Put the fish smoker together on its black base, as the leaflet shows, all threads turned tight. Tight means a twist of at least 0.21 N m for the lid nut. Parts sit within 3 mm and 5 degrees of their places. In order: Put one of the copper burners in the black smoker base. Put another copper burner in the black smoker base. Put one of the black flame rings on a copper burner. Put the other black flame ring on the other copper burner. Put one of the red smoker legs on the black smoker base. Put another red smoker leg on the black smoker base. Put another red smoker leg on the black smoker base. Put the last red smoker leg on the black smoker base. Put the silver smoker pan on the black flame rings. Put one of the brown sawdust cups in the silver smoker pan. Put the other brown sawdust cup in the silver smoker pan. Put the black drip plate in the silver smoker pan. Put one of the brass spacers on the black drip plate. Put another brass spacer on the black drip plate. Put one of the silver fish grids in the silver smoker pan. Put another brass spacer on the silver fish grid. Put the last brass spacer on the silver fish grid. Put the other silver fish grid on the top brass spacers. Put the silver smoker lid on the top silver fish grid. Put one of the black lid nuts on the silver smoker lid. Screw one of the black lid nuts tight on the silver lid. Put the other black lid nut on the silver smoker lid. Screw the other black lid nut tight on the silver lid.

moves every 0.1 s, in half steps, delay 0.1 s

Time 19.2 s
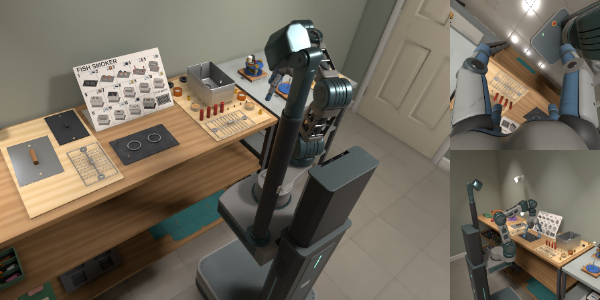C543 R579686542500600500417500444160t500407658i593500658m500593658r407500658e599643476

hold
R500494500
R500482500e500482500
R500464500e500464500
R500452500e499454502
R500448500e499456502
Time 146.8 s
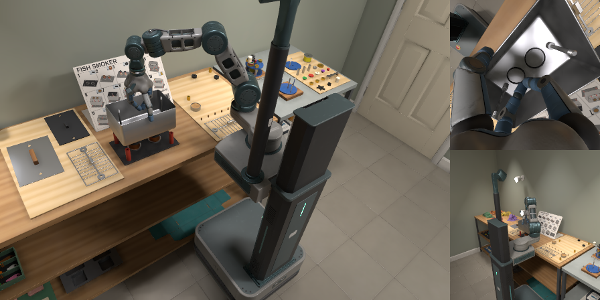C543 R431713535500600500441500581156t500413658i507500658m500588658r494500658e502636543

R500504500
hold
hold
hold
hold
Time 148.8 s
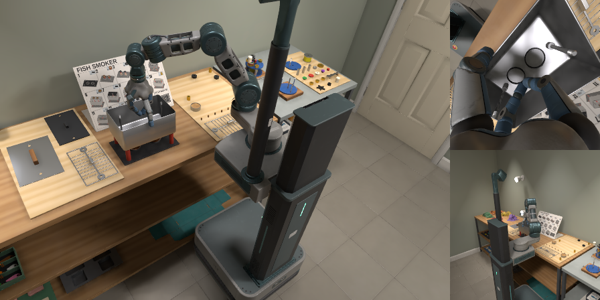C543 R431720536499600501441499581156t500413658i507500658m500588658r494500658e501637543

R501504498
R500500500
hold
hold
hold
R501500498t500513503i482500489m500480504r518500489
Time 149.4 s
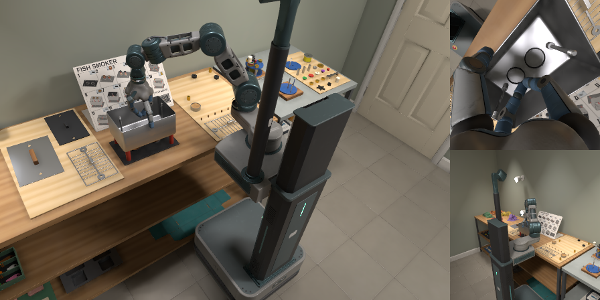C543 R430721535499600501441499581156t500413658i507500658m500588658r494500658e500637543

R501496498t500499500i501500500m500499500r501500500
R503484499t500498500i502500500m500502500r498500500
R502470501t500496500i504500499m500503500r496500499
R502450501t500496500i514500499m500503501r484500500
R500436500i531500499r461500500
R500444500i550500501m500501500r444500500
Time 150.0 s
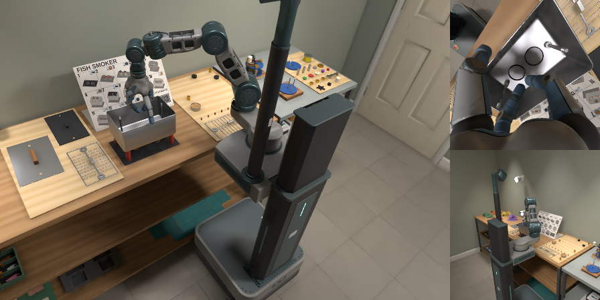C543 R431713535499600501441499580160t500407658i517500658m500593658r483500658e502636543

R500464500i558500500r448500500
R500484500i554500499r451500498
R500494500i533500499r466500498
Ri519500498
R500500500
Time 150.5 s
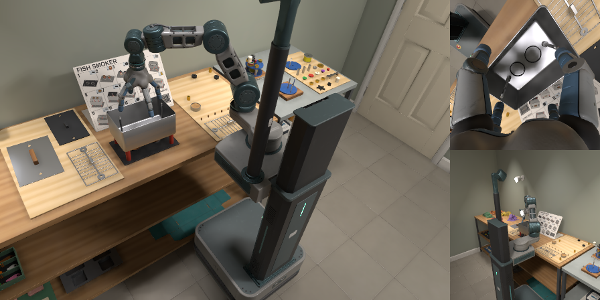C543 R431706535499600501441499581160t500407658i588500659m500593658r411500659e503634542

Ri504500499
hold
R500500500
hold
R498502499
hold
R500500500
hold
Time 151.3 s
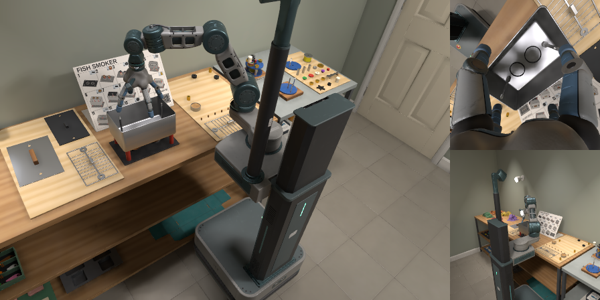C543 R430707535499600501441499581160t500407658i593500658m500593658r406500658e502634542

R506492506t500512500i488500500m500488500r512500500
R510482514500498500500
R524472533500496500500t500510499i490500499m500489499r510500499
R540466555500492500500t500510499i491500499m500490499r510500499
R553476573500490500500t500511500i490500500m500489500r511500500
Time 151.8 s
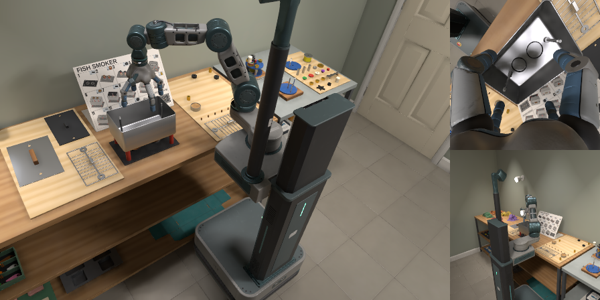C543 R434702540499600501439499579141t500420658i581500658m500580658r419500658e505633544

R561498583498488499500t500512500i489500500m500488500r511500500e558492543
R566518586499488497500t500512500i489500500m500488500r511500500
R566526589501488498500t500512500i489500500m500488500r511500500
R566526586500486500500t500512500i489500500m500488500r511500500
R564526585498486499500t500512500i489500500m500488500r511500500
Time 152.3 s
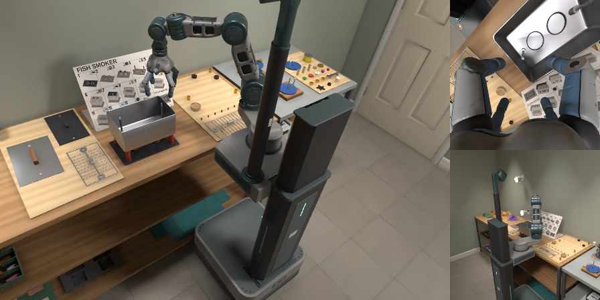C543 R450704562499600501430499572104t500439658i565500658m500563657r435500658e520630554

R564526588498488499500t500512500i489500500m500488500r512500500
R564528588501488498500t500512500i488500500m500488500r512500500
R564532585501488498500t500505500i488500500m500489500r512500500
R560540580500488500500t500505500i489500500m500495500r506500500
R551556572500490500500i494500500m500496500r506500500
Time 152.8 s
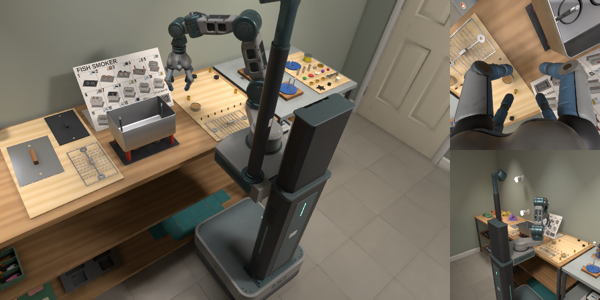C543 R468712585500600500422500563071t500455658i548500658m500545658r452500658e532629561

R543576559500492500500i497500499m500497499r504500499
R536590547500494500500t500506499i492500498m500489498r510500498
R534594544500494500500t500500499i499500500m500499500r502500500
R534592544502494501500t500499500e490528534
R532588542502494501500e489532536
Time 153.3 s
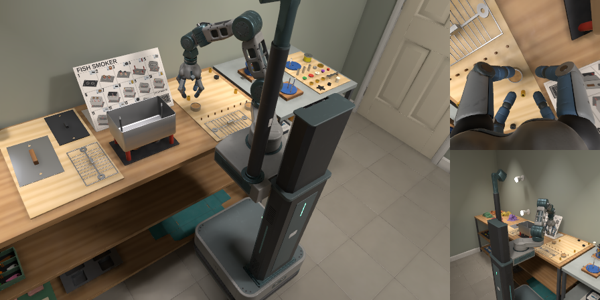C543 R478734600500600499418500557061t500460657i541500657m500539657r460500657e533632569

R528578538502494501500i501500500e488530533
R522564529t500499500
R516546520
R510530511500500500500
R504516505
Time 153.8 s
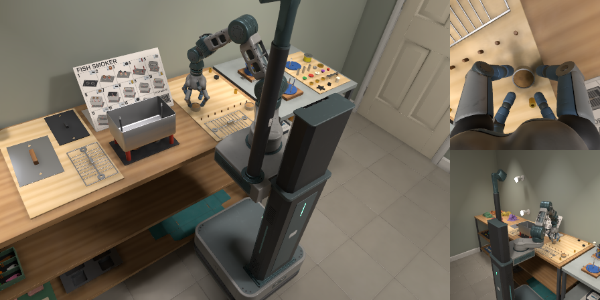C543 R484752608500600500416500554066t500457657i542500657m500542657r458500658e530639577

hold
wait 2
R500500500
R500502500
R501512498
R501522498
